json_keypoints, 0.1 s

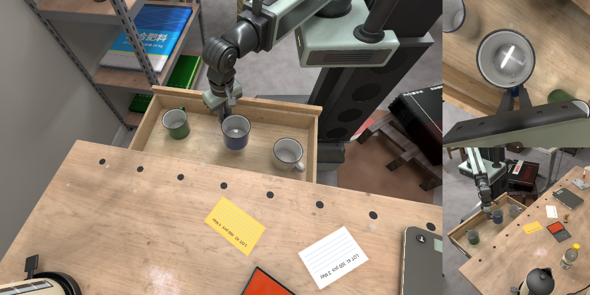R 406 395 103, 1 0 -100, 82 57 0, 13. Camera 352 841 710, 8 -48 -87, -100 -6 -7
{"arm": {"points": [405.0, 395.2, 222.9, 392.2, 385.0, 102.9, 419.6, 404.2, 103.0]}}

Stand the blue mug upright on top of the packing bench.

{"arm": {"points": [405.1, 395.2, 250.6, 397.7, 388.8, 130.6, 414.3, 400.4, 130.7]}}
